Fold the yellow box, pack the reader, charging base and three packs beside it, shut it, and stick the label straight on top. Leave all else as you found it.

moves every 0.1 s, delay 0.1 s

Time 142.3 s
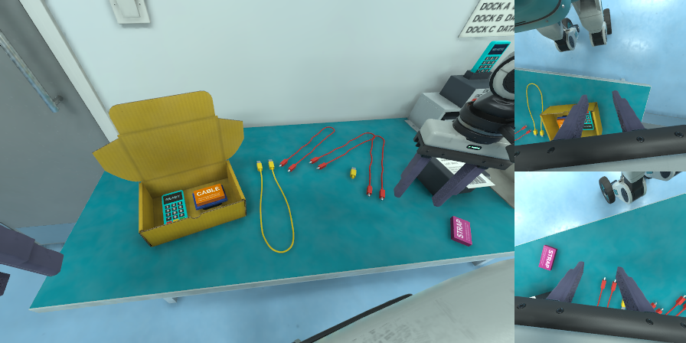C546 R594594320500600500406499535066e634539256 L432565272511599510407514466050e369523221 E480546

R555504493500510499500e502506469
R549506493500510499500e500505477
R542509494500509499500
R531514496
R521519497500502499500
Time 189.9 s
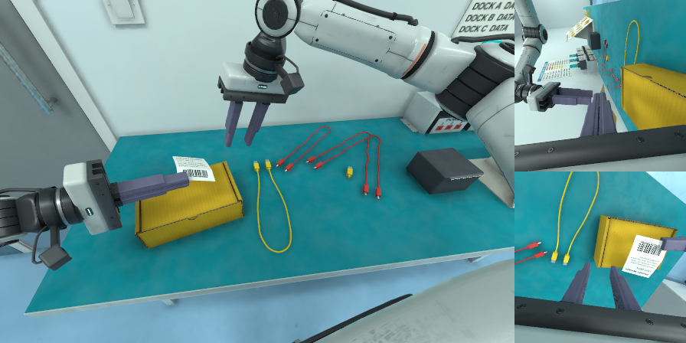C546 R487578350470595507411475462040e577530322 L463580323585521549482598490000e375522238 E480546

R502500501 L502500501
hold
hold
hold
hold
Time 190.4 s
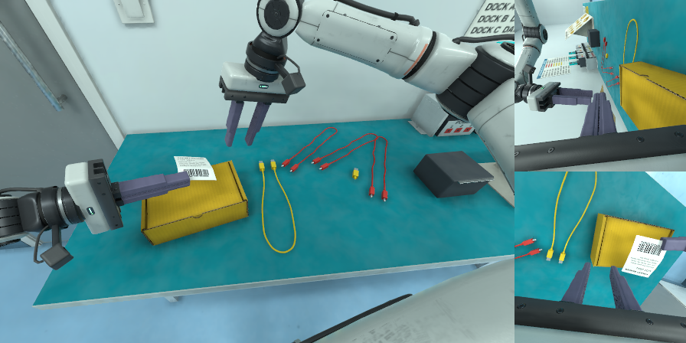C546 R488578351470595507411475462040e577530322 L464580324585521549482598490000e375522238 E480546

L500521498e498521502
R497502500500500499500 L501540497500501500500e495539500
R481509499502501496500 L499536498
R465516497505502492500 L499523499
R458519496506503490500 L500517499
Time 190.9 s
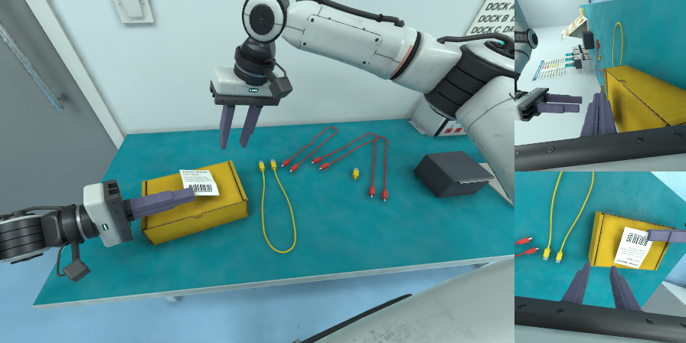C546 R480582350476597510409482463040e567530323 L464593323585521548482598490000e374535239 E480546

R457519497506503490500 L499515500
R457519497505503491500 L500509500
R461518496505503491500e443496491
R476511497e464498493 L500500500
R492502500502500499500e490501498
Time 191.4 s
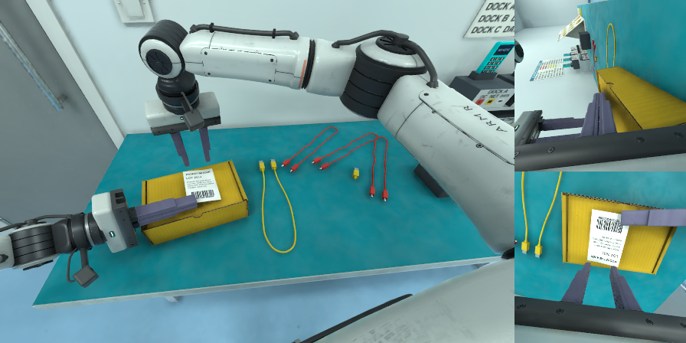C546 R460591348494598519406500467040e538529321 L464598323585521548482598490000e375538240 E480546

Re502499500
hold
hold
hold
hold
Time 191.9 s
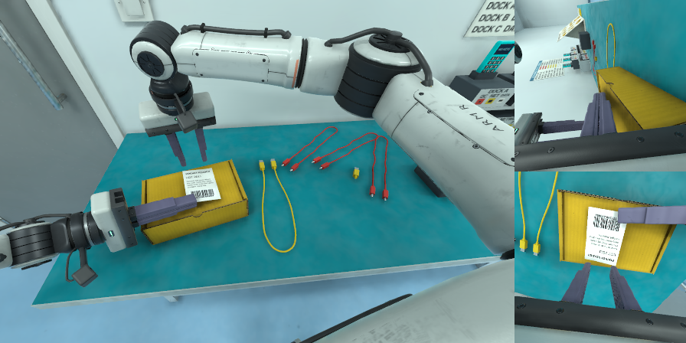C546 R459590348493598520406500466040e538528321 L464597323585521548482598490000e374537240 E480546

R500515500
R500528500
R500524500
R500513500
R500509500
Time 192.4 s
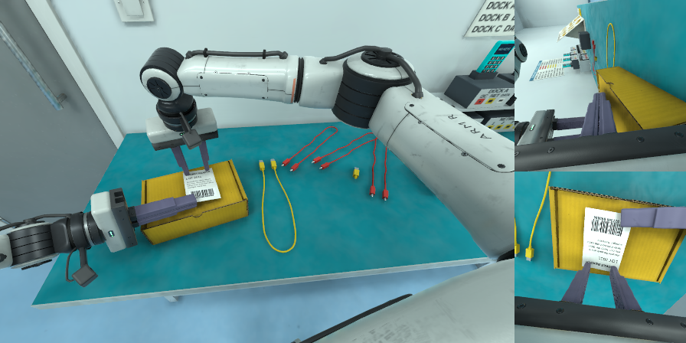C546 R459599348493598520406500466040e538533322 L464597323585521548482598490000e374537240 E480546

R500509500
hold
hold
L501500500500500500514
L501499500500500500512
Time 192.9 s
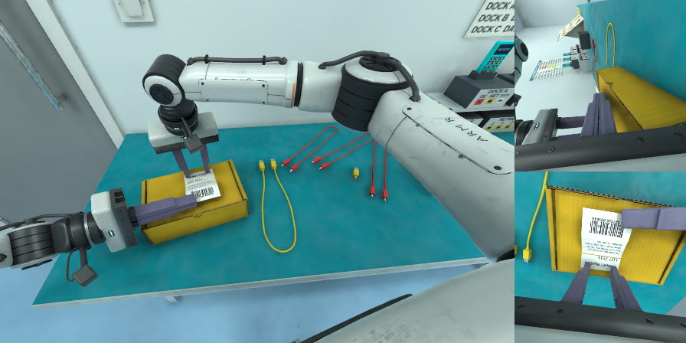C546 R459601348493598520406500466040e538534322 L464597323585521549482598490000e374537240 E480546

L500498500
hold
L499500500
L498499500
L491498496
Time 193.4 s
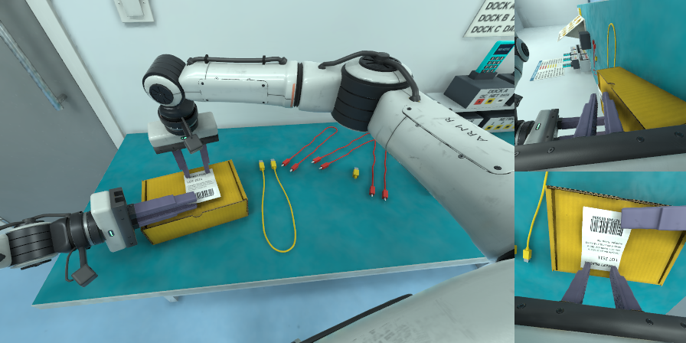C546 R459601348493598520406500466040e538534322 L464596323585521549482598490012e374537240 E480546

R500503500e500501500 L483498491e493499483
R500497501e500497500 L480497487e491502478
R501491499 L479495488500500500538e491500476
R504492491 L474485485e490493471
R506500484 L467474481e490487463
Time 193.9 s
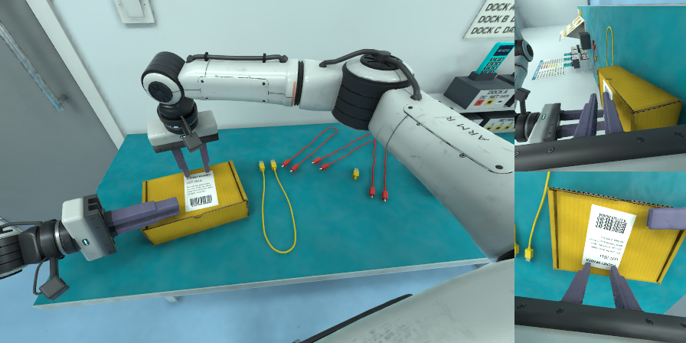C546 R460599346493598519406500466040e539533322 L453593316585521549482598490012e369536227 E480546

R504507488 L465470480
R501511495 L465469480e494489458
R500509499 L465469480
R500503500 L467471480e499499462
R501496500 L480483488e500503477
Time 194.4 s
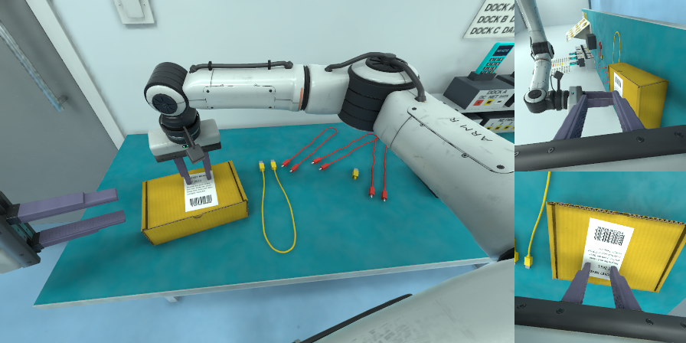C546 R461602344493598520406500466040e540534323 L433576305584521549481598490050e366531204 E480546

R501490498 L493495497
R503492491
R506501484
R505508488
R502512495
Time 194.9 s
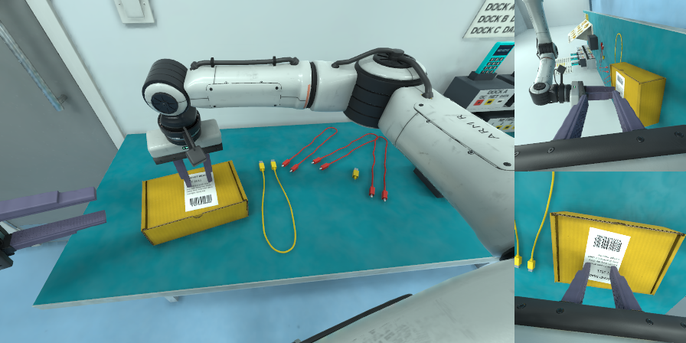C546 R463601338493598520406500466040e543534323 L431575304585521549481598490050e366532202 E480546

R500509499
R500503500
R500496499
R500489497
R503491491
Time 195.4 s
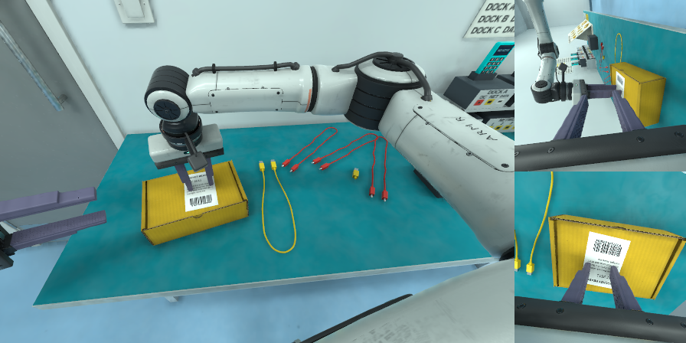C546 R463600338493598520406500466040e543533323 L431575304585521549482598490050e366532202 E480546

R506500484
R505509488e505502501
R502513496e500501500
R500509499e499502500
R500503499
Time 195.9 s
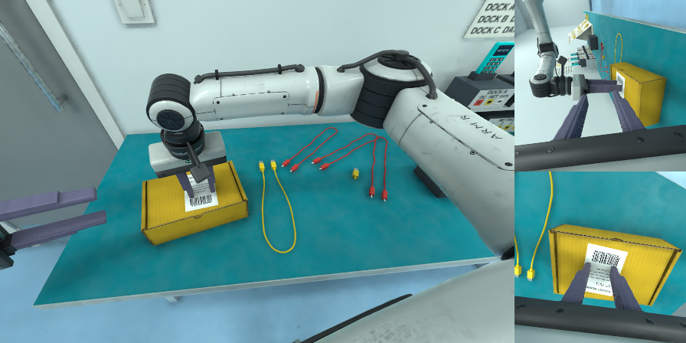C546 R465602333493598520406500466040e545534323 L431575304585521549482598490050e366532203 E480546

R500496499
R500489497
R503490490
R506500484
R504509489
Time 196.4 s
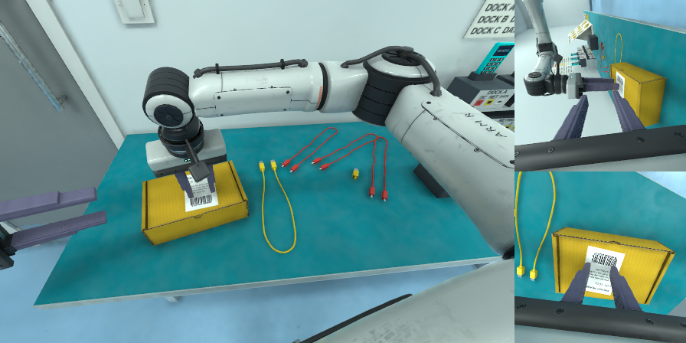C546 R466600329493598520406500466040e546533323 L431575304585521549482598490050e366532202 E480546

R502514496
R500510499
hold
hold
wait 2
R500486499
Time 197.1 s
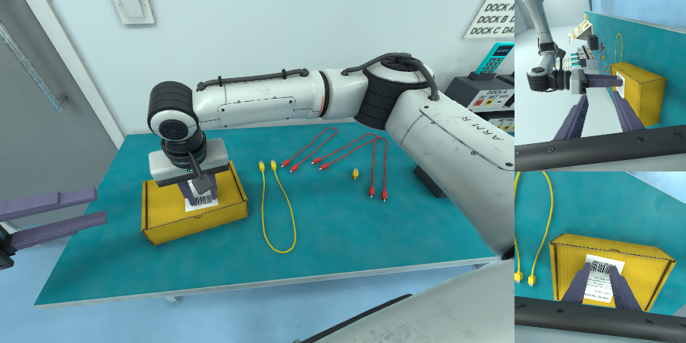C546 R466602328493598520406500466040e546534324 L431575304585521549482598490050e366532203 E480546

R503469500499500500520
R516467505499499503500e523485502
R530478509498499505500e541490502
R536484512497499505500
R536484512496499505500
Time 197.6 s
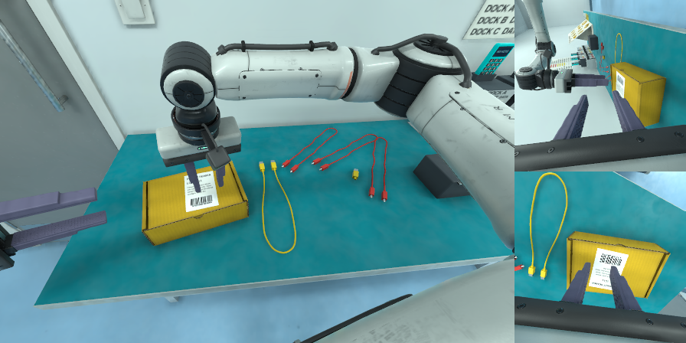C546 R475589331488598518406495465050e561528324 L431575304585521549482598490050e366532202 E480546

R536483511496499506500
R537485511497499506500 L500500500
R536485512497499505500
R536484512496499505500
R536484511496498505500e539499484
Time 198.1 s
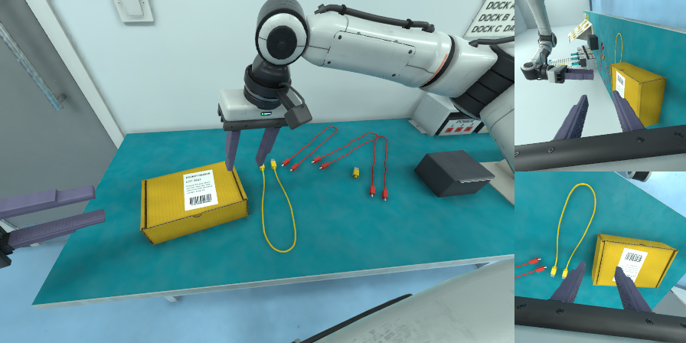C546 R496580337476596511409482464060e587530318 L431574304585521549482598490050e366532202 E480546

R534485510497499505500
R520490506
R506498502
hold
R500500500500500500500
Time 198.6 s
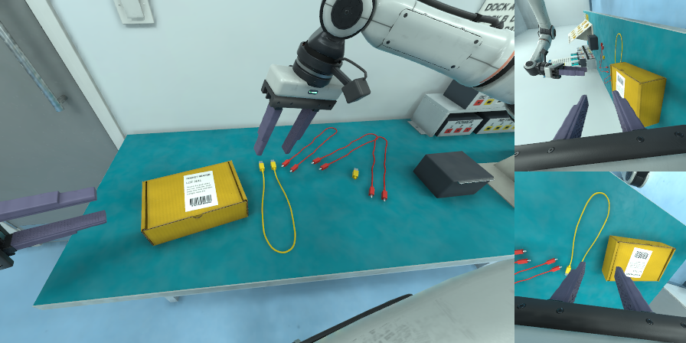C546 R507575340470595507410475463060e596530313 L431575304585521549482598490050e367532202 E480546

hold
R500500500
R497501500500498499518
R487505498501488497500
R477510496503478495500
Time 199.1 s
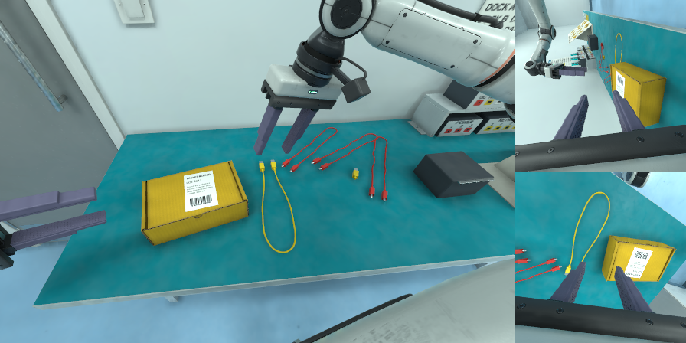C546 R506576340471595506412476460060e594530315 L431575304585521549482598490050e366532202 E480546

R472512496504474494500
R472511496504474494500
R472511496504474495500
R472511496504474495500
R472511496504474494500e462498508
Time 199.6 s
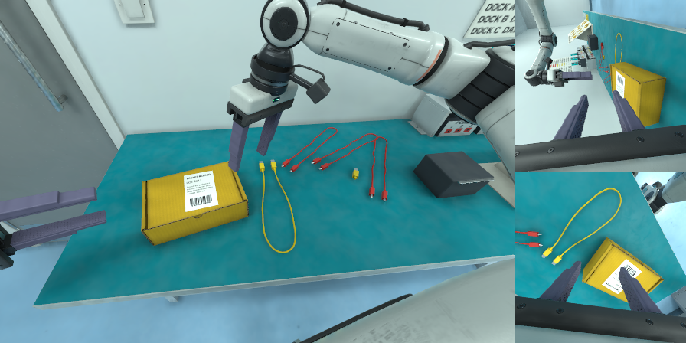C546 R491582338480598501440488421078e574531322 L431575304585521549482598490050e366532202 E480546

R472510497504473494500e461497506
R472510497504473495500e464497503
R473512497504474495500
R473511497504474495500
R474511497504474495500
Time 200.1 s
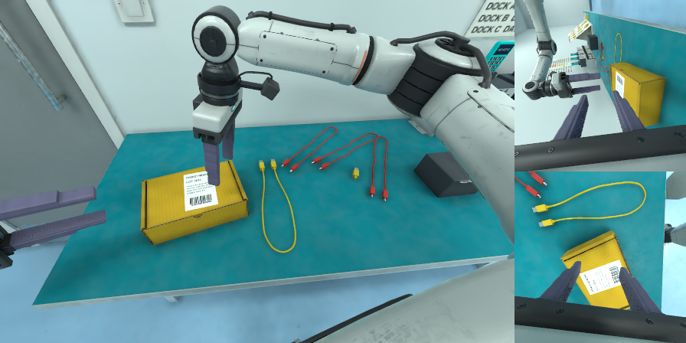C546 R475587336491600500487499401078e553530324 L431574304585521549482598490050e367532202 E480546

R477514498504474494500
R481516499504475495500
R485518499502485497500
R490519499
R494518499
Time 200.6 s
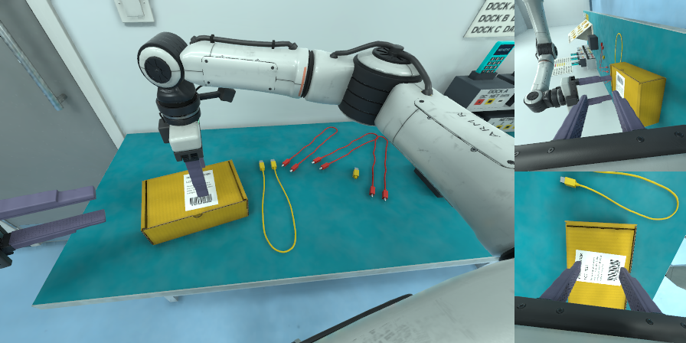C546 R465596335500600503526503403078e538533322 L431575304585521549482598490050e367532202 E480546

R497517500501500501500
R499513500
R500509500
R500507500
R500507500500500500500
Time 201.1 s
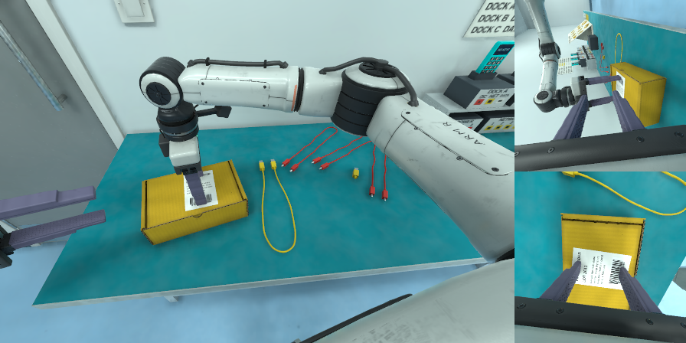C546 R463602335499600503526504403078e538536322 L431575304585521549481598490050e366532202 E480546

R500507500500499500500
R500507500500498500500e500498501
R500507500500497500500e500499500
R500507500500496500500
R501507501500496500500
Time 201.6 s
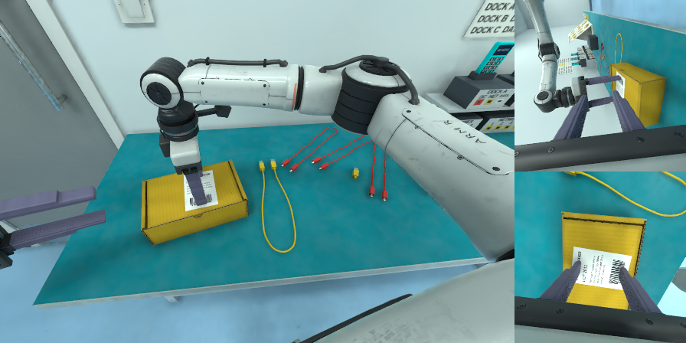C546 R463602335499600503529503404078e538535322 L431575304585521549482598490050e366532203 E480546

R501507501500496500500
R501507501500496500500
R501507501500496500500
hold
hold
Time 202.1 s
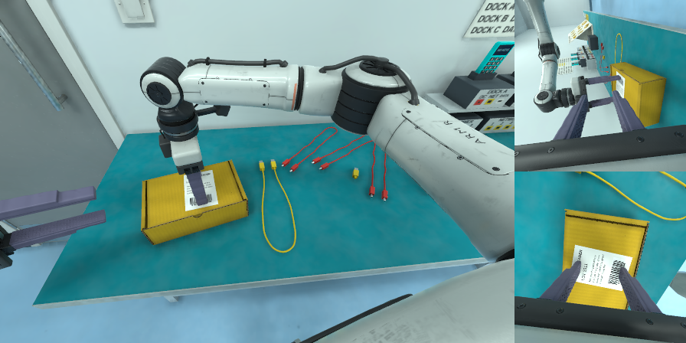C546 R463602335499600503534503406078e538535322 L431575304585521549482598490050e366532203 E480546

hold
R503492501
R505476501
R507466501
R513468501
R521472502499500502500
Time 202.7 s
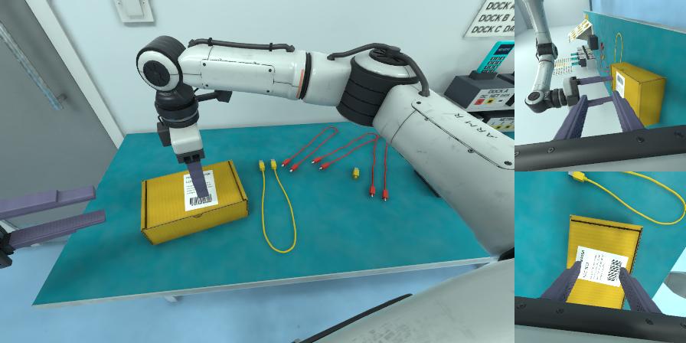C546 R466592335498600503534503406078e542530323 L431575304585521549482598490050e366532202 E480546

R528476503499500504500
R535479504499500505500e545491503
R539481504498500505500
R542483504498500505500
R543485504498500505500
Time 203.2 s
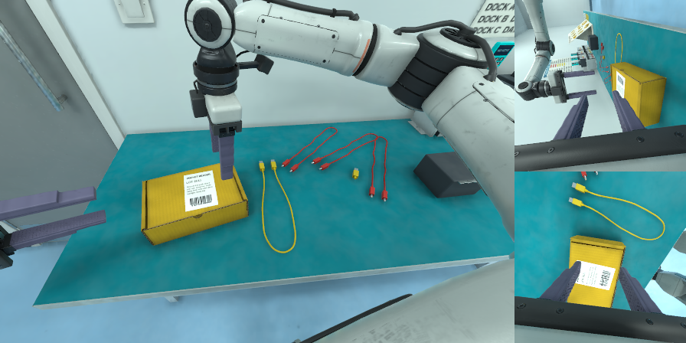C546 R484580337490599502534505406078e566527323 L431575304585521549482598490050e366532202 E480546

R544484504498501505500
R541485504498501505500
R524491502
R507498500
hold
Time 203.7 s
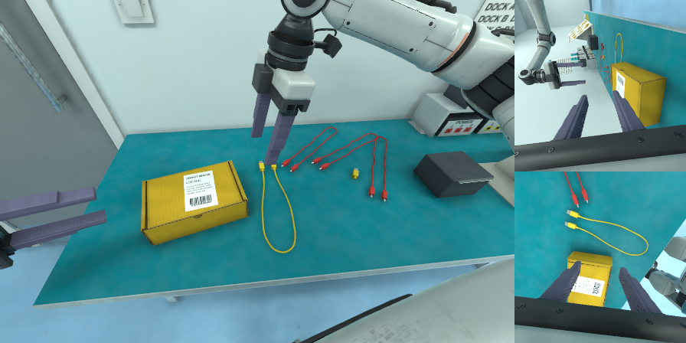C546 R502573339481598500533506406078e584528319 L431575304585521549482598490050e366532202 E480546

hold
hold
hold
hold
hold
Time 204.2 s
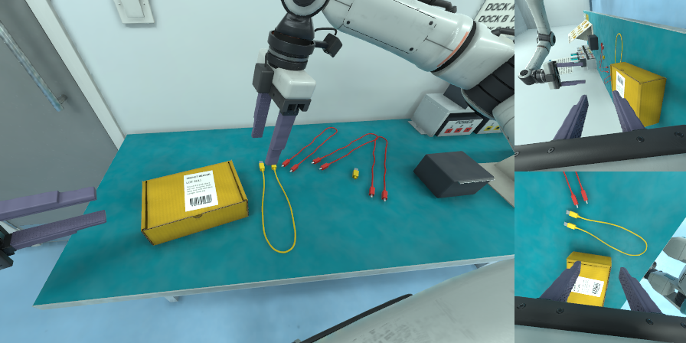C546 R503573339482598499533505406078e584528319 L431575304585521549482598490050e366532202 E480546

hold
hold
hold
hold
hold
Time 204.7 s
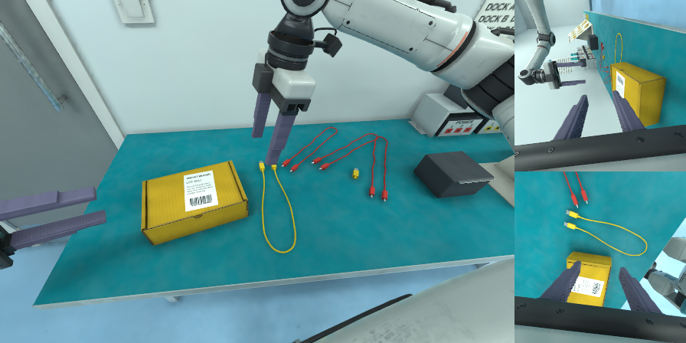C546 R502573339482598499533505406078e584528319 L431575304585521549482598490050e366532202 E480546

done
